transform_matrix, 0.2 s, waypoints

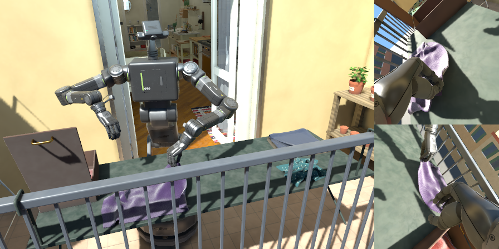R 379 -184 1003, 0 0 -100, 59 81 0, 29, tips 15 25 124, 21 69 125, 4 69 125, -12 69 122, -28 71 109. L 453 137 865, 0 0 -100, -30 96 0, 0, tips 14 -40 124, 22 -45 124, 3 -54 127, -12 -47 122, -27 -49 109. Base. Camera 1611 261 1623, -91 -4 -42, -3 100 -4
right matrix: -0.807 0.590 -0.003 0.379 0.590 0.807 -0.004 -0.184 0.000 -0.004 -1.000 1.003; gripper: 0.029; thumb: 0.015 0.025 0.124; index: 0.021 0.069 0.125; middle: 0.004 0.069 0.125; ring: -0.012 0.069 0.122; little: -0.028 0.071 0.109
left matrix: -0.955 -0.296 0.000 0.453 -0.296 0.955 0.003 0.137 -0.001 0.003 -1.000 0.865; gripper: 0.000; thumb: 0.014 -0.040 0.124; index: 0.022 -0.045 0.124; middle: 0.003 -0.054 0.127; ring: -0.012 -0.047 0.122; little: -0.027 -0.049 0.109
base: 0.000 0.000 0.000

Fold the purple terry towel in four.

right matrix: -0.807 0.590 -0.003 0.379 0.590 0.807 -0.003 -0.184 0.000 -0.004 -1.000 1.003; thumb: 0.015 0.024 0.124; little: -0.028 0.070 0.109
left matrix: -0.932 -0.362 -0.001 0.430 -0.362 0.932 0.004 0.169 0.000 0.004 -1.000 0.869; thumb: 0.018 -0.064 0.113; index: 0.019 -0.034 0.119; middle: 0.004 -0.043 0.121; ring: -0.012 -0.046 0.121
